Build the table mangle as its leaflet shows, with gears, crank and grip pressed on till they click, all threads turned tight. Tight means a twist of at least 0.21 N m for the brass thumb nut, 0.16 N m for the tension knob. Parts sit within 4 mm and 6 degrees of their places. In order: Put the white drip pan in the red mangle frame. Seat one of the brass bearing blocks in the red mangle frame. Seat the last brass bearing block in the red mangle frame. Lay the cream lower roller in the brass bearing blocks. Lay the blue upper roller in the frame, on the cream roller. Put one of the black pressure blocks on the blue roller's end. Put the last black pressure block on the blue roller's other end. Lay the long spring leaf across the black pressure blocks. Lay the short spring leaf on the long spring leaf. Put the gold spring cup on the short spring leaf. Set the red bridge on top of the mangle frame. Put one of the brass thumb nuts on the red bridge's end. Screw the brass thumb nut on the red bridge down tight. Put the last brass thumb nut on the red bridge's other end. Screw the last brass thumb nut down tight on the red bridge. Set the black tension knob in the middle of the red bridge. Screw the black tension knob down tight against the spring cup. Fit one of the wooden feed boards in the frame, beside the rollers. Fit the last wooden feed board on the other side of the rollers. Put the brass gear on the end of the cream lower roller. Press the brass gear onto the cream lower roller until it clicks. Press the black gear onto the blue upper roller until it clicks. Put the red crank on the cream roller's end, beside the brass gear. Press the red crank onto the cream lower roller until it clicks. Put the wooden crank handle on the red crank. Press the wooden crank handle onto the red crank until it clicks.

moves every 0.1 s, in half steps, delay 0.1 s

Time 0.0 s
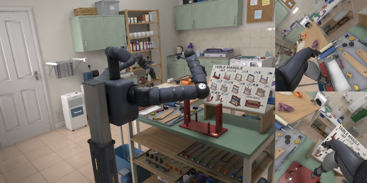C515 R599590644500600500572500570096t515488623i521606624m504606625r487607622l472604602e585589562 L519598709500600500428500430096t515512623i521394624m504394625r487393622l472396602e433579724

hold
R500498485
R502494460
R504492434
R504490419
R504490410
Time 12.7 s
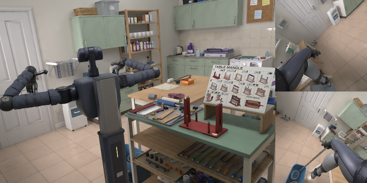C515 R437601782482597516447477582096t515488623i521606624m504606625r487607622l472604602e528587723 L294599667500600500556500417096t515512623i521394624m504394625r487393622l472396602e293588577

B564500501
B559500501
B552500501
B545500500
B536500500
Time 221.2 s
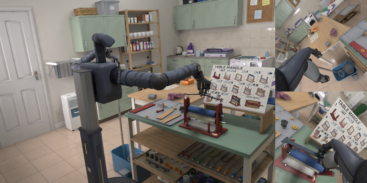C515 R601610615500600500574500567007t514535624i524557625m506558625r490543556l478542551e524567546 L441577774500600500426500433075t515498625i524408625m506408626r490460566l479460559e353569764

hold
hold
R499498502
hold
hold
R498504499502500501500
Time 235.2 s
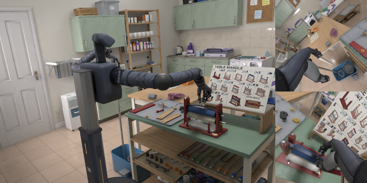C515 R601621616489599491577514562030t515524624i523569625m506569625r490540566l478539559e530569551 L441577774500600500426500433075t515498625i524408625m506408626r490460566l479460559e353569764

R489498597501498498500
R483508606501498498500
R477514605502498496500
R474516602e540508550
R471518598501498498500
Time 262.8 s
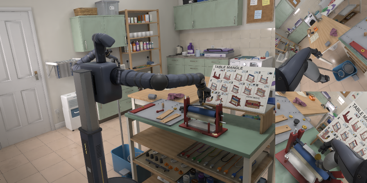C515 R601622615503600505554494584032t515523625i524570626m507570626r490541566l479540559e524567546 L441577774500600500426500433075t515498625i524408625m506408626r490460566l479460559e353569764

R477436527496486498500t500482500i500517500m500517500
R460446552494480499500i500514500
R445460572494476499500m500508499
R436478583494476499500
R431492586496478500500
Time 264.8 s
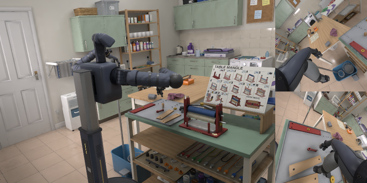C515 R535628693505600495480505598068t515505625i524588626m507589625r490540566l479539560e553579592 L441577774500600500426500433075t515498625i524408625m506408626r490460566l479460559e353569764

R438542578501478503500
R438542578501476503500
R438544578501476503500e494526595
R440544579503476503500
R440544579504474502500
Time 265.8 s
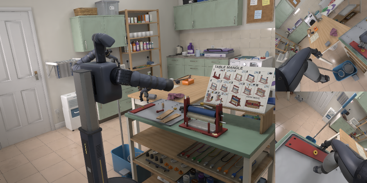C515 R503653734501600499439501579068t515505625i524588626m507589625r490540566l479539560e546596641 L441577774500600500426500433075t515498625i524408625m506408626r490460566l479460559e353569764

R481540529502486501500
R490526513502492501500e486510518
R498508504
hold
R501500498
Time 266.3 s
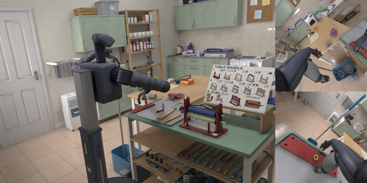C515 R499660739500600500432500573068t515505625i524588626m507589625r490540566l479539560e540600649 L441577774500600500426500433075t515498625i524408625m506408626r490460566l479460559e353569764

hold
hold
hold
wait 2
R507516488
R513530480499500502500
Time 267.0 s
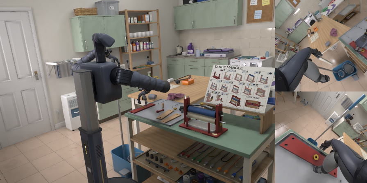C515 R499660739500600500432500574068t515505625i524588626m507589625r490540566l479539560e541601649 L441577774500600500426500433075t515498625i524408625m506408626r490460566l479460559e353569764

R510532482
R506522492
R505516493
R506510492
R509506489
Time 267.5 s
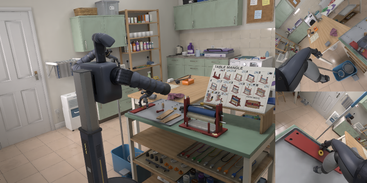C515 R502666736499600500432500574069t515505625i524588626m507589625r490540566l479539560e541604645 L441577774500600500426500433075t515498625i524408625m506408626r490460566l479460559e353569764

R513504486
R515504485m500498501
R513502486
R508494492i499497500m499495501
R499486502
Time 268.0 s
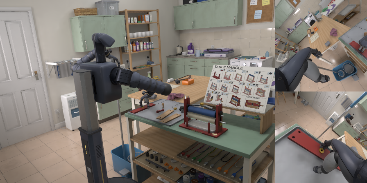C515 R504666733499600500432499574072t515505625i524591625m506593625r490540566l479539560e542604642 L440577774500600500426500433075t515498625i524408625m506408626r490460566l479460559e353569764

R487480514i499496500m500493500
R480482522
R484490517i501500500m500500499
Rm500502500
Ri500501500
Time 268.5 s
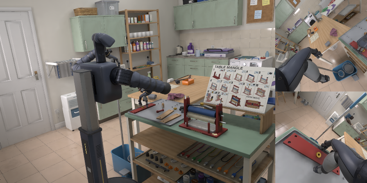C515 R501663737500600500432500574067t515505625i524587625m506586625r490540566l479539560e541603646 L441577774500600500426500433075t515498625i524408625m506408626r490460566l479460559e353569764

Ri500501500
R501502498
R503512497502498501500
R506522496
R507522494e500504496
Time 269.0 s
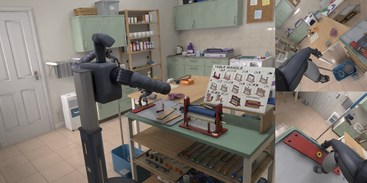C515 R501664736499600500432499573068t515505625i524588625m506588626r490540566l479539560e541603645 L441577774500600500426500433075t515498625i524408625m506408626r490460566l479460559e353569764

R508516492
R511508490
R513508484m500499500
R516508483
R516506483m500497500
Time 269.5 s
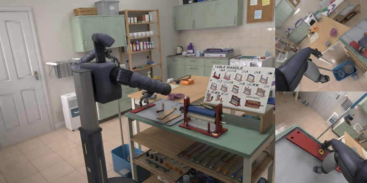C515 R504666734499600502432498573070t515505625i524588625m506591625r490540566l479539560e542604643 L440577774500600500426500433075t515498625i524408625m506408626r490460566l479460559e353569764

R509496489m500496500
R503488497i499496500m500494500
R490482513i499496500m500495500
R479482524m500496500
R481488518i501500500m500501500
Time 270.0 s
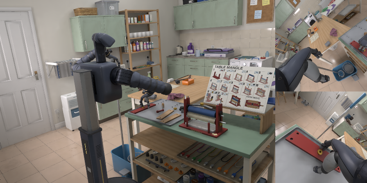C515 R504664734499600501432499573067t515505625i523587625m506587625r490540566l479539560e542603642 L441577774500600500426500433075t515498625i524408625m506408626r490460566l479460559e353569764

Ri500501500
Ri500501500
hold
hold
hold
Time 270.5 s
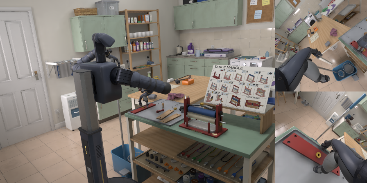C515 R502663736499600500432499573068t515505625i523588625m506588625r490540566l479539560e542603645 L441577774500600500426500433075t515498625i524408625m506408626r490460566l479460559e353569764

R492512508
R486522513
R489522510
R498516504
R503512497
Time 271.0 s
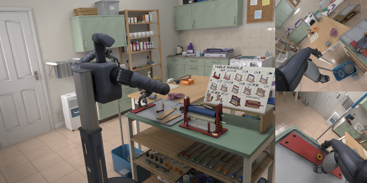C515 R500667738499600500432499573068t515505625i523588625m506588625r490540566l479539560e539605647 L441577774500600500426500433075t515498625i524408625m506408626r490460566l479460559e353569764

R505510493
R506510492
R505508493
R504506495
hold
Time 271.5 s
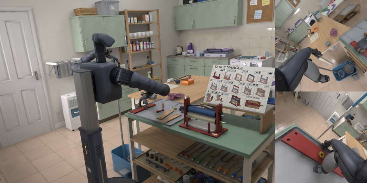C515 R501669737499600501432499573069t515505625i524589625m506589625r490540566l479539560e539606646 L441577774500600500426500433075t515498625i524408625m506408626r490460566l479460559e353569764

hold
Rt500503499
Rt500504500
hold
Rt500505500
hold
hold
Rt500505500m500499500
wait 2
Rt500504500
Rt500504500
hold
Rt500499500m500499500
Rt501518498i499489500m500490499r500501498l500500499
Rt503537491i499479499m500481497r500500497l501500497
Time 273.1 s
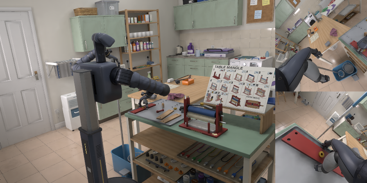C515 R501669736499600500432499573062t515512624i524589625m506590625r490540566l479539560e539606645 L441577774500600500426500433075t515498625i524408625m506408626r490460566l479460559e353569764

Rt505550481i498472497m499474494r500500497
Rt505543482r500500497l501501497
Rt505545480i498470495m499472493r500500497l501500497
Rr500500497l501500498
Rr500500497l500500498
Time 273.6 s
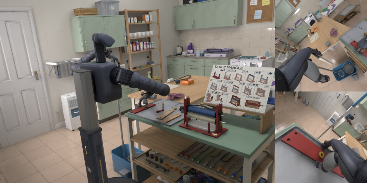C515 R501669736499600501432499573049t515522624i523586625m506586625r490540561l479539555e539606645 L441577774500600500426500433075t515498625i524408625m506408626r490460566l479460559e353569764

Rr500500497l500500498
hold
Rr500501498l500501498
R501500498
R501488498
R503470497t505545479r499501499l500501499
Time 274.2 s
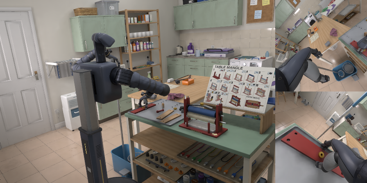C515 R501669736499600500432499573049t515521624i524585625m506586625r491541558l479540552e539606646 L441577774500600500426500433075t515498625i524408625m506408626r490460566l479460559e353569764

R503442499e519468497
R503416497502504501500e525454493
R519404476503516499500t505547479i498472495m499474493r500501499l500501499
R543410451503528499500
R560426432503530499500
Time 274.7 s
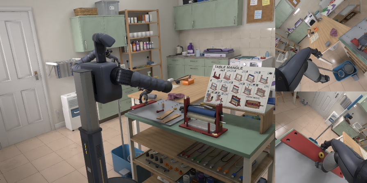C515 R503656734500600500435500576049t515520624i524584626m506584626r490542556l478541551e545598642 L441577775500600500426500433075t515498625i524408625m506408626r490460566l479460559e353569764

R565440424502528501500
R568446423500528500500e528466403
R564448423500528500500e521462405
R562448422501528498500e512464405
R564448423501528498500e504468404
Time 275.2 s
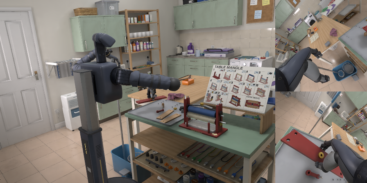C515 R521641715500600501459499591049t515520624i523584626m506584626r490542556l478542551e554589617 L441577774500600500426500433075t515498625i524408625m506408626r490460566l479460559e353569764

R564450421498528499500e499466406
R565450419498528499500e493466405
R563450418501530498500e485468404
R563452418501530498500e478470410
R561452419498528499500e474468413
